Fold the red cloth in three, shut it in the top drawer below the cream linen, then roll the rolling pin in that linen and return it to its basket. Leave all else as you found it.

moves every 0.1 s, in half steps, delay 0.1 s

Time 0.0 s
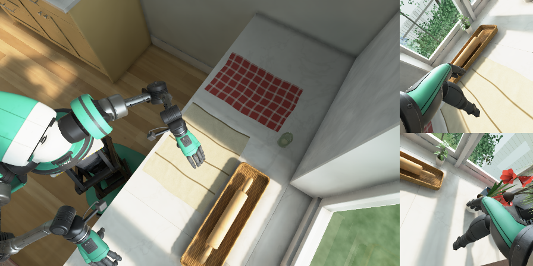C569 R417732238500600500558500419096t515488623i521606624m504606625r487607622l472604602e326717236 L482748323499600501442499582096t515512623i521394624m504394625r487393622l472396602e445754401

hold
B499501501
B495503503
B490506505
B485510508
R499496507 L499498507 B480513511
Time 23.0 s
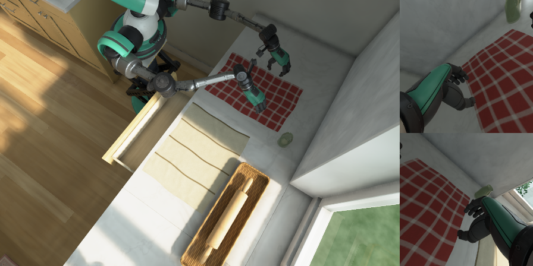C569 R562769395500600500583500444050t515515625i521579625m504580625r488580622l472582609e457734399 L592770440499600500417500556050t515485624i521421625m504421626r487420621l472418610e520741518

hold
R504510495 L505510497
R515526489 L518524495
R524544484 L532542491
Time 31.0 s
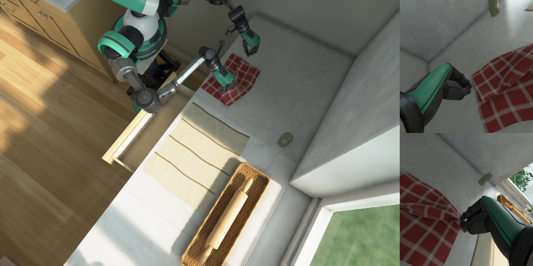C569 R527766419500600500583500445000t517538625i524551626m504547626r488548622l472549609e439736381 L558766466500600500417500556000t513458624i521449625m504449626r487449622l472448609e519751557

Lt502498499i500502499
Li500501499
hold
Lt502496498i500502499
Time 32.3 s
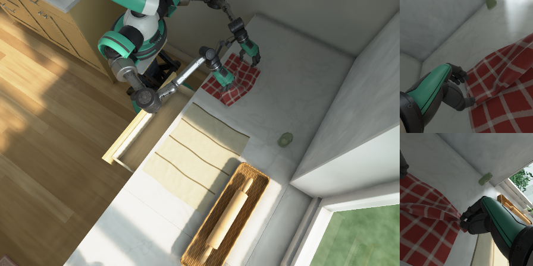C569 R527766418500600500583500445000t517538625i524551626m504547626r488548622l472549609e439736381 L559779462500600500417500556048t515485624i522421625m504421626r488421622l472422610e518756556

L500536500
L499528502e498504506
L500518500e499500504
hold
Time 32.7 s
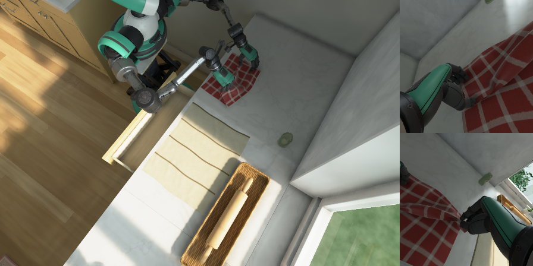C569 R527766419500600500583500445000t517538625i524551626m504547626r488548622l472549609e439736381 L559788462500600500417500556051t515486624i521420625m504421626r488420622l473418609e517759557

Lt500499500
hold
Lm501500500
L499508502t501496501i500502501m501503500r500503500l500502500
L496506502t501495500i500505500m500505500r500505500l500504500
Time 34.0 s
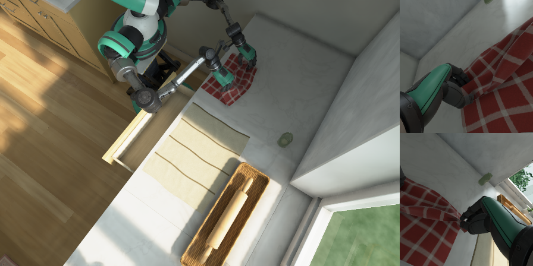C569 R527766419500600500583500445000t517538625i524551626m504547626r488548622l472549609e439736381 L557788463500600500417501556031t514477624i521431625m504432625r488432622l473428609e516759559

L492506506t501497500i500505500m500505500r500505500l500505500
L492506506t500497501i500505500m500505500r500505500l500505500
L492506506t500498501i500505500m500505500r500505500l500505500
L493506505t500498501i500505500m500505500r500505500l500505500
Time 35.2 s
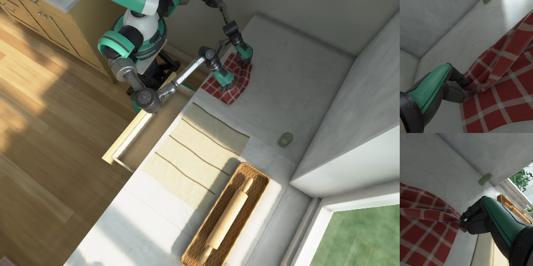C569 R527766419500600500583500445000t517538625i524551626m504547626r488548622l472549609e439736381 L553787466501600499417501555003t515466626i521448626m504448627r488452622l472450610e515758562

L499506502t501483495i499511496m501506497
L499496502t502479493i498513495m501507496
L500482503i498513495
L500466503
L502458504
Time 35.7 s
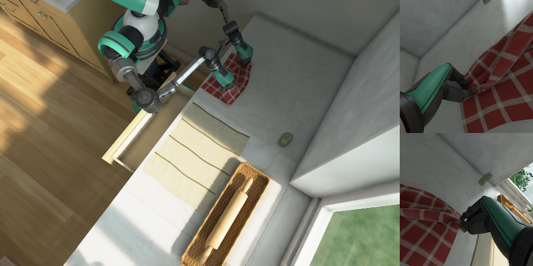C569 R527766419500600500583500445000t517538625i524551626m504547626r488548622l472549609e439736381 L553786466500600500417500555002t515466626i520449626m503448627r488453622l472451609e515758562

L502462504
L502472504
hold
hold
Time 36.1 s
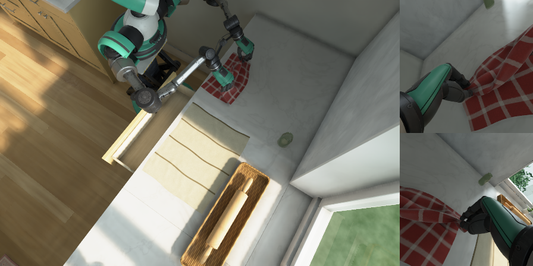C569 R527766419500600500583500445000t517538625i524551626m504547626r488548622l472549609e439736381 L553779467500600500417500556002t515466626i521449626m503448627r488453622l472451609e516756561

L500500500
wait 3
R503498497 L510488495
R508498494 L519478490
R514498491 L530468484
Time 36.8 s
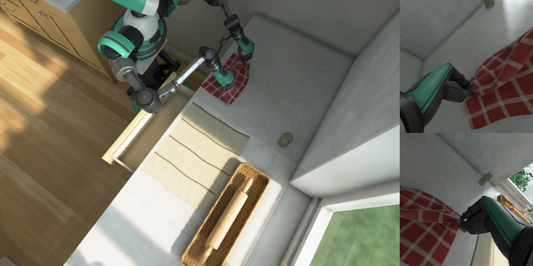C569 R527766418500600500583500445000t517538625i524551626m504547626r488548622l472549609e439736381 L554778466500600500417500556002t515466626i521449626m503448627r488453622l472451609e517756560

R515498489 L536468481
R516498488 L541470477
R516498488 L544474474
R515498489 L544478474
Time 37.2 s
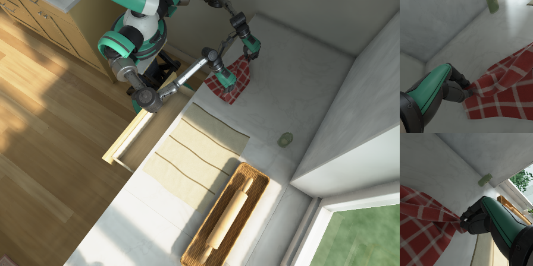C569 R530766416500600500583500445000t517538625i524551626m504547626r488548622l472549609e440736381 L561772463500600500417500556002t515466626i521449626m503448627r488453622l472451609e519753554

R514498491 L539484476e509482465
R509498492 L533488481
R507498495 L523490486
L512496492
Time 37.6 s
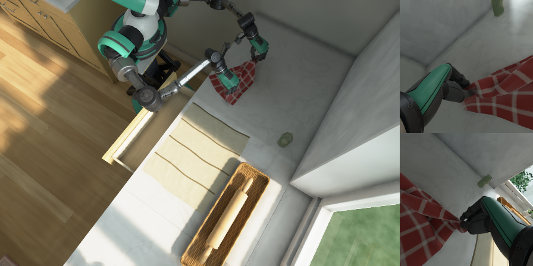C569 R533765414500600500583500445000t517538625i524551626m504547626r488548622l472549609e441735382 L569768458500600500417500556002t515466626i521449626m503448627r488453622l472451609e521750547

hold
R500500500
hold
hold
hold
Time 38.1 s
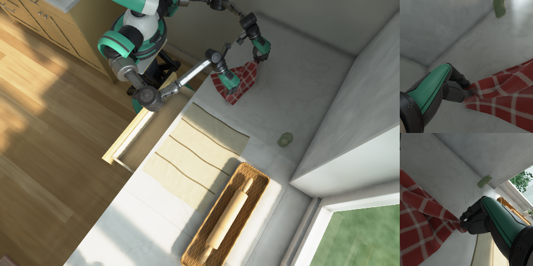C569 R534765414500600500583500445000t517538625i524551626m504547626r488548622l472549609e441735382 L571768457500600500417500556002t515466626i521449626m503448627r488453622l472451609e521750545

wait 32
R514502493 L489496509
R530504484 L476496519
R545512476 L465498528
R552520471 L465506528
R552528468 L488522511
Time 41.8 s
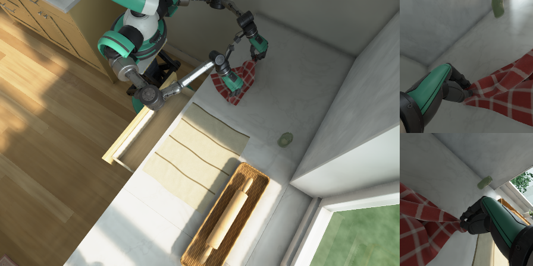C569 R539766411500600500583500445000t517538625i524551626m504547626r488548622l472549609e444735384 L567767460500600500417501556002t515466626i521449626m503448627r488453622l472451609e521751549

R550532467 L515536489
R551534465 L531546474
R551536465 L536544471
R552536468 L536542471
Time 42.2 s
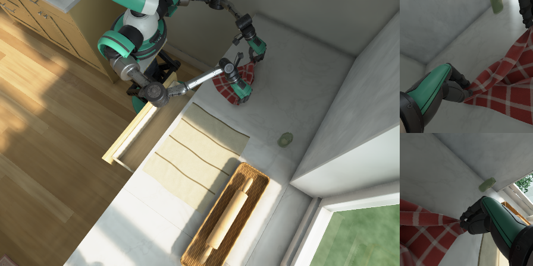C569 R549773405499600500583501445000t517538625i524551626m504547626r488548622l472549609e449737389 L568774459500600500417500556002t515466626i521449626m503448627r488453622l472451609e520753550

R548536470 L535540472
R545536473 L532538475
R541534475 L528534477
R533528481 L523526480
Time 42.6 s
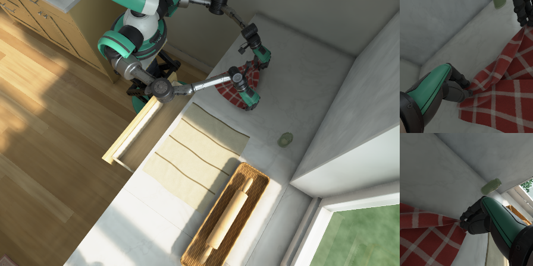C569 R559780399499600500583501445000t517538625i524551626m504547626r488548622l472549609e455739395 L575782454499600500417500556002t515466626i521449626m503448627r488453622l472451609e520755543

R523518486 L517518486
R514510493
L501504498
hold
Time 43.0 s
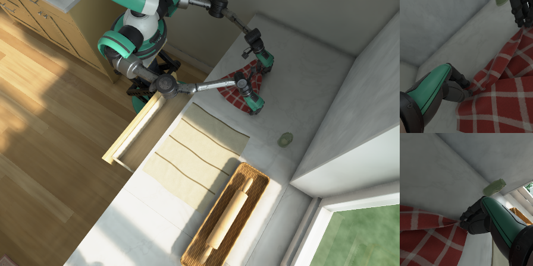C569 R564784396500600500583500445000t517538625i524551626m504547626r488548622l472549609e458740401 L578786451500600500417500556002t515466626i521449626m503448627r488453622l472451609e520756539

L500504500
hold
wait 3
R505498497t500515495i497492497m501499499r499502500l499502501 L505502497t502483494i499508497m501504497r499497500l500497500
R509498492t499500499i498506501m500513501r499512501l497512502 L511502494t501498498i501491502m500492499r499489501l498488502
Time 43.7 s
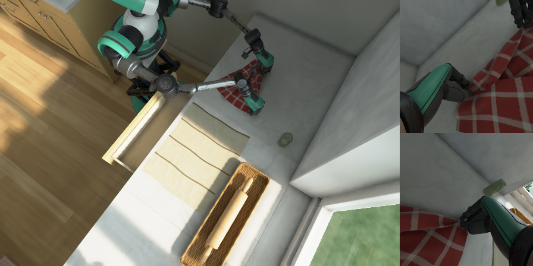C569 R565785396500600500583500445000t517538625i524551626m504547626r488548622l472549609e458740401 L578786450500600500417500556002t515466626i521449626m503448627r488453622l472451609e520756539

R518500489t498483500i500521501m500526501r498527501l498525501 L516502490t500514499i500478501m500479499r499473501l498476501
R519500487t499476500i500526500m500527500r499527500l501525500 L519502490t500520499i500474500m500476500r500472500l500475500
R522496487t499478500i499521499m500516499r501518499l502516499 L520496486t500522499i500480498m501483499r501481499
R519488487t500489499i498511498m500509499r502509499l502509498 L519492487t500514499i500489498m501491499r501491498l501490499
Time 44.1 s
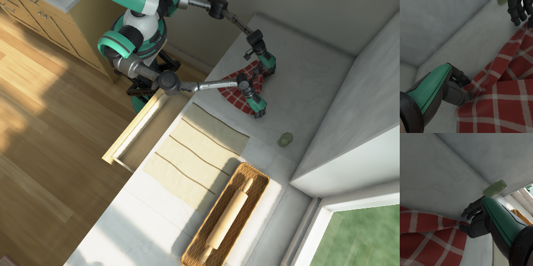C569 R567785394500600500583500445030t515525625i523569627m504570627r486571623l470572611e461739405 L581786449500600500417500556031t515476625i521431627m503429626r487429623l470429611e520755536

R512474492l501505499 L512486492t500506500l501494499
R503456500l501504499 L505478497t500499501
R481440513 L500470500e506482500
R458434527 L497462500
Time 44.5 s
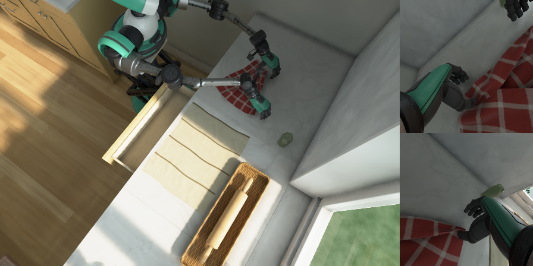C569 R570780392500600500583500445050t515514624i521579625m504579626r488580622l472581609e464736411 L584784447500600500417500556053t515489624i521421625m504420625r488420621l472418610e520753532

R432450541 L492454506
R414470553e440508416 L487450512
R402488561e440516426 L480454520
R401490565e443514440 L475464523
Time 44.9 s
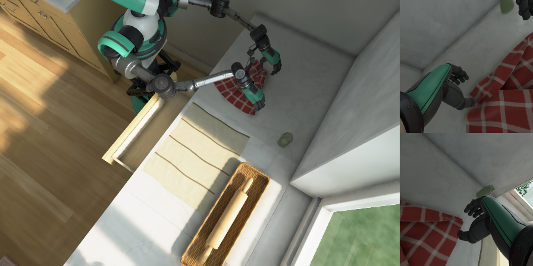C569 R559770399501600499583499444051t515514624i521580625m504579626r488580622l472582609e454734395 L583776448500600500417500556051t515486625i521421625m504420625r488420621l472418609e522750534

R404492565 L472472526
R406494562 L475478526
R417494555 L479482521
R431494546 L483486517
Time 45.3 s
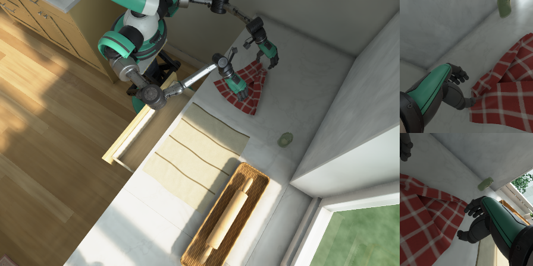C569 R540768412501600499583498444051t515514624i521580625m504579626r488580622l472582609e444737384 L578770453500600500417501556051t515486625i521420625m504420625r488420621l472418609e522749539

R449494535 L484490512
R462496525 L488492511
R477498514
L497496503
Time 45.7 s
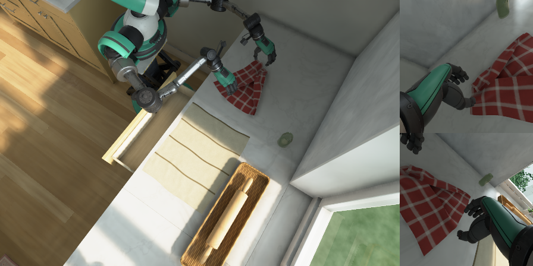C569 R528767419501600500583499444051t515514624i521580625m504579626r488580622l472582609e440736381 L575767456500600500417500556051t515486625i521420625m504420625r488420621l472418609e522749543

hold
hold
L500500500
R499502504500502500500t500501500i500499500m500499500r500499500l500499500 L500502503t500495500i500504500m500504500r500504500l501504500
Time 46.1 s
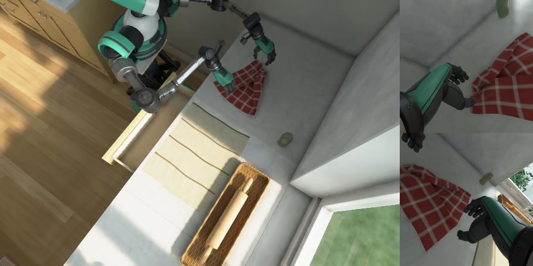C569 R527767420500600500583500444051t515514624i521580625m504579626r488580622l472582609e439736381 L575767456500600500417500556051t515486625i521420625m504420625r488420621l472418609e522749543

R499506510500508500500 L500508506500504500500t500494500i500505500m500505500r500505500
R498512517500516500500 L499516513500510500500i500505500m500505500l500504500
R496520526500524500500 L502528523500516500500t500497499i500501500m500501500r500503500l500503500
R494526534500530500500 L502536528500518500500t500493499i500503500m500501500
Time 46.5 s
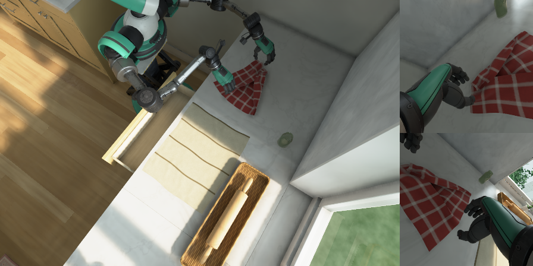C569 R527769421500600500580500440049t515515624i521579625m504578626r488579622l472581609e441737382 L575769457500600500419500558041t515481625i521425625m504425625r488424621l473422609e521750545

R496530539500532500500 L502540528500520500500t500499500i500501500
R497530537500532500500e536500532 L502542525500520500500t500495500i500504500m500502500
R495528533500530500500e532488530 L502544523500516500500t500503500i500499500
R493528529499528502500e529482528 L501542517500512500500i500499500
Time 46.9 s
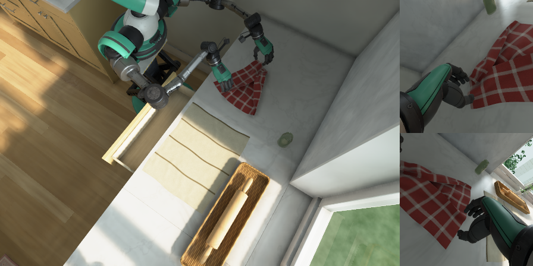C569 R526774428501600500566500424049t515515624i521579625m504578626r488579622l472581609e448738388 L575776463500600500427500569035t515477624i521427625m504426625r488426621l473424609e520754551

R495534524500524500500e523484523 L501538511500508500500
R497544519500516500500e518488519 L499536507
R499542510500508500500e509490511 L500530503
R500538503 L500526500
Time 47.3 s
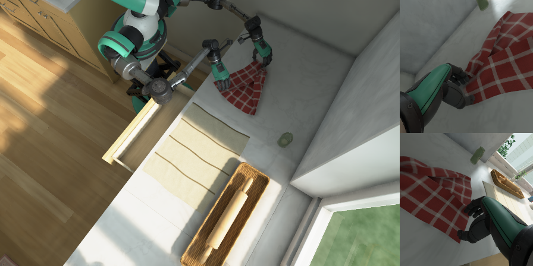C569 R525782433501600500552500415049t515515624i521579625m504578626r488579622l472581609e452735392 L575785465500600500432500573038t515480624i521427625m504427625r488426621l473424609e518757555

R499532502 L498520499
R499522502 L498514499
R499512502
hold
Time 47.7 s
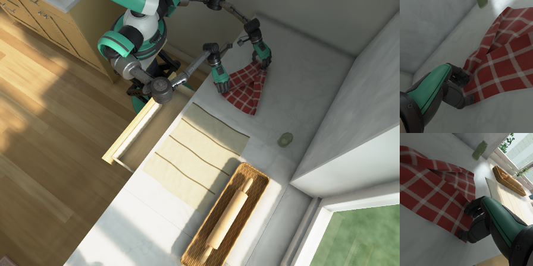C569 R525788434501600500551499414049t515515624i521579625m504578625r488579622l472581609e453736393 L575788465501600499431501573038t515480624i521427625m504427625r488426621l473424609e517758555

hold
R503508497t500501500i500499500m500498500r500498500l500498500 L501508498t500499500i500501500m500501500r500501500l500501500
R502508494t500505500i500495500m500495500r500494500l500494500 L503506497t500496500i500504500m500505500r500504500l500504500
R502508494t500505500 L504506495l500504500
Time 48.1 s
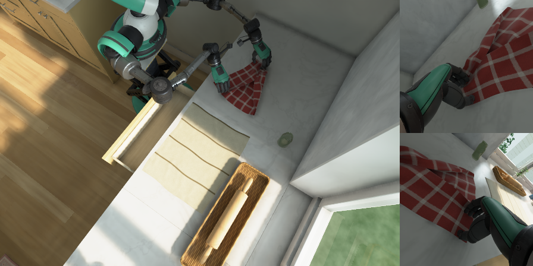C569 R525788434501600500551499414048t515515624i521578625m504577625r488578622l472580609e453736393 L575788465501600499431501573037t515480624i521428625m504428625r488427621l473424609e517758555

R504508493i500496500m500495500r500494499l500494500 L504506495t500496500i500503500m500505500r500504500l500504500
R504508493t500504500i500496500m500495500r500494499l500494500 L504506495t500496500i500503500m500505500r500504500l500505500
R504508493t500504500i500496500m500496500r500495500l500495500 L504506495i500503500m500505500r500504500l500505500
R504508493t500505500i500496500m500496500r500496500l500495500 L505508494t500497500i500503500m500505500r500504500l500505500
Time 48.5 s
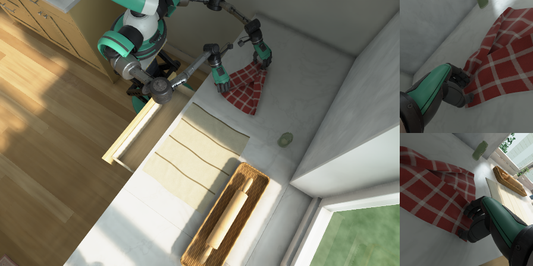C569 R526788433501600500551500414039t515517624i521572625m504570625r488570621l472572609e453736393 L576788464501600499431501573026t515474624i521432625m504435625r488432621l472431609e518758554

R502508491i500496500m500496500r500496500l500495500 L505508494t500496500i500503501m500505500r500504500l500505500
R502508491t501505500i500496500m500496500r500495500l500495500 L505506494m499505500r500504500l500506500
R505508491t501506500i500496500m500496500r500495500l500495500 L504508495t500496500i501502501m499505500r500504500l500506500
R505508491i500496500m500496500r500495500l500495500 L504508495t500496500i501504500m500505500r500504500l500506500
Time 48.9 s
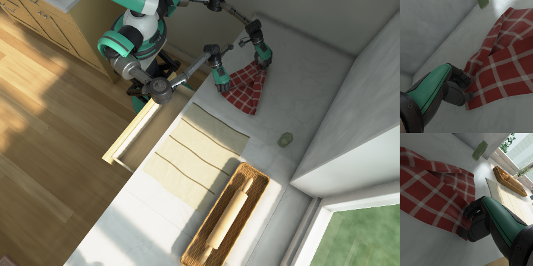C569 R526788432501600500551500414033t514520624i521568625m504566625r488565621l472566609e452736392 L577788463501600499432501573017t515471624i520436625m504440625r488436621l472436609e518758553

R505510491t500506500i500496500m500496500r500495500l501495500 L505508494t500496500i500504500m500505500r500504500l500506500
R502510491t500506500i500496500m500496500r500495500l501495500 L505508494t500496500i500504500m500505500r500504500l500506500
R502510491t500507500i500496500m500496500r500495500l500495500 L505508494t500496500i500503501m500505500r500504500l500506500
R504510490t501507500i500496501m500496501r500495500l500495500 Lt500496500i500503501m500505500r500504500l500506500
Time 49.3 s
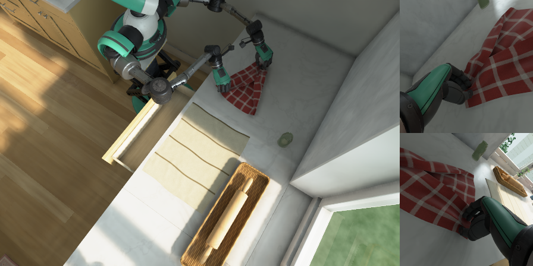C569 R527788431501600501551500414023t515524625i521562625m504561625r488558622l473559609e452736392 L578788462500600499432501573006t515466624i521442625m504447625r488442621l472445610e518758551

R505510491t501507499i500496500m500496500r500495500l500495500 Lt499495500i500504501m500506500r500504500l500505500
R505510491t501507500i500495500m500495500r500495500l500495500 Lt499495500i500505500r500504500
R504510493t500506500i500495500m500495500r500495500l500495500 Lt500494499i500506499r500505500
Rt500506500i500495500m500495500r500495500l500495500 Lt500497499i500507498r500505500
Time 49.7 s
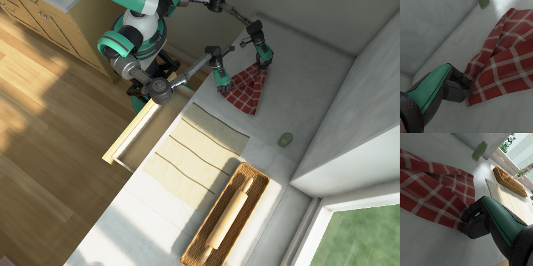C569 R528788430501600500551500414011t515530625i521556625m504555625r488552622l472553609e452736392 L578788462501600499431501573001t515464625i521446626m503451627r488447621l472451610e518758551

Rt500507500i500494500m500495500r500496500 L500508500t501490497i500505498m501504498r500505500
R500498497t500507500i500494500m500495500 L500496500t501483495i499508497m501506497
R500486497t500507500i500494499m500495500 L497482503t502478492i499510496m501507496
R500466497t501507498m500497499 L489462506e505480510
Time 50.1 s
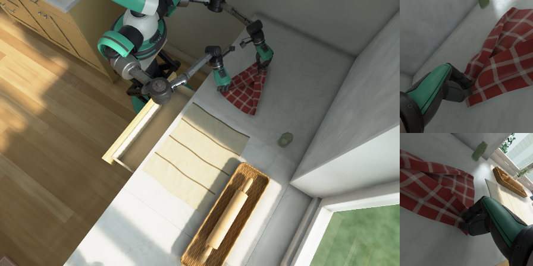C569 R528787429500600500551500414000t515536625i521550626m504550626r488547622l472549609e452735392 L578787462500600500431500573000t515463625i521448626m504451627r487453622l472451610e518758551

R501448498t501514495i499492497m501496497 L481446513
R501444498t502520492i499488495m501494496 L476446516
R504454498t502521492i499488495m501494497 L476456516
R505468497 L480470511
